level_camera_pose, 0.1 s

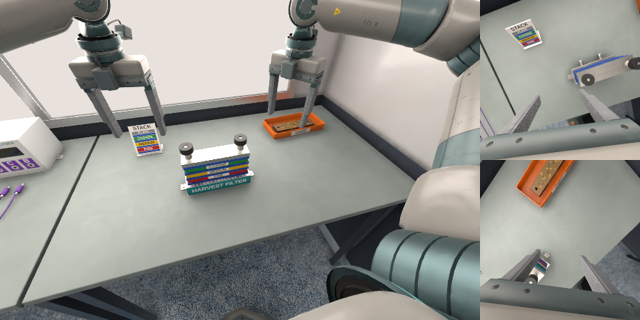R 140 291 501, 0 100 -1, 75 0 -67, 100. L -254 269 395, 0 100 0, 100 -1 8, 100. Base. Head -26 43. Camera 520, 0 69 73, 100 0 0
R535573375500600499575500433100 L437567349500600500600499508100 B500500500 E500500

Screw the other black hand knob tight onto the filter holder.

done
